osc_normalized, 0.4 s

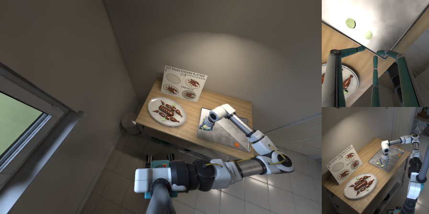R 363 -392 83, 0 0 -100, -96 29 0, 30, tips 0 -43 200, 9 6 200, -9 6 200. Base. Camera 61 -14 1035, 49 -1 -87, -4 -100 -1

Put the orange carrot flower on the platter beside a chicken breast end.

[-0.266, -0.533, -0.003, 0.007, -0.001, -0.046, 0.66, 0.000, 0.000, 0.000, 0.000, 0.000, 0.000, 0.000, 0.000, 0.000, 0.000, 0.000, 0.000]
